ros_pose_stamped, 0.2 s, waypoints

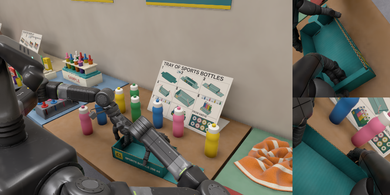R 462 -71 49, -1 0 -100, 98 18 -1, 96, tips 14 -27 115, 20 121 114, 4 120 117, -12 119 115, -28 111 97. L 443 91 39, -2 16 -99, -14 98 16, 9, tips 16 -38 122, 24 -61 124, 6 -62 123, -10 -41 61, -22 -40 55. Base. Camera -103 -510 699, 68 56 -48, 61 -79 -4
right_pose: {position: {x: 0.4624, y: -0.0713, z: 0.0488}, orientation: {x: -0.642, y: -0.767, z: 0.003, w: 0.002}}
right_gripper: {position: 0.0960}
right_thumb: {thumb_x: 0.0142, thumb_y: -0.0271, thumb_z: 0.1145}
right_index: {index_x: 0.0198, index_y: 0.1215, index_z: 0.1140}
right_middle: {middle_x: 0.0041, middle_y: 0.1204, middle_z: 0.1174}
right_ring: {ring_x: -0.0123, ring_y: 0.1188, ring_z: 0.1149}
right_little: {little_x: -0.0279, little_y: 0.1113, little_z: 0.0973}
left_pose: {position: {x: 0.4429, y: 0.0914, z: 0.0389}, orientation: {x: 0.069, y: -0.995, z: -0.078, w: 0.004}}
left_gripper: {position: 0.0086}
left_thumb: {thumb_x: 0.0155, thumb_y: -0.0376, thumb_z: 0.1215}
left_index: {index_x: 0.0235, index_y: -0.0607, index_z: 0.1240}
left_middle: {middle_x: 0.0060, middle_y: -0.0616, middle_z: 0.1229}
left_ring: {ring_x: -0.0096, ring_y: -0.0413, ring_z: 0.0605}
left_little: {little_x: -0.0215, little_y: -0.0399, little_z: 0.0547}
base: {forward: 0.0000, left: 0.0000, turn_left: 0.000}

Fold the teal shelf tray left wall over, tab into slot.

right_pose: {position: {x: 0.4622, y: -0.0706, z: 0.0486}, orientation: {x: -0.641, y: -0.767, z: 0.004, w: 0.001}}
right_thumb: {thumb_x: 0.0160, thumb_y: -0.0273, thumb_z: 0.1144}
right_index: {index_x: 0.0202, index_y: 0.1206, index_z: 0.1143}
right_middle: {middle_x: 0.0041, middle_y: 0.1202, middle_z: 0.1175}
right_ring: {ring_x: -0.0124, ring_y: 0.1174, ring_z: 0.1156}
right_little: {little_x: -0.0278, little_y: 0.1112, little_z: 0.0973}
left_pose: {position: {x: 0.4428, y: 0.0926, z: 0.0397}, orientation: {x: 0.069, y: -0.997, z: -0.023, w: 0.001}}
left_gripper: {position: 0.0000}
left_thumb: {thumb_x: 0.0165, thumb_y: -0.0506, thumb_z: 0.1175}
left_index: {index_x: 0.0225, index_y: -0.0517, index_z: 0.1220}
left_middle: {middle_x: 0.0060, middle_y: -0.0575, middle_z: 0.1221}
left_ring: {ring_x: -0.0106, ring_y: -0.0412, ring_z: 0.0598}
left_little: {little_x: -0.0215, little_y: -0.0409, little_z: 0.0537}
base: {forward: -0.0001, left: -0.0001, turn_left: 0.000}
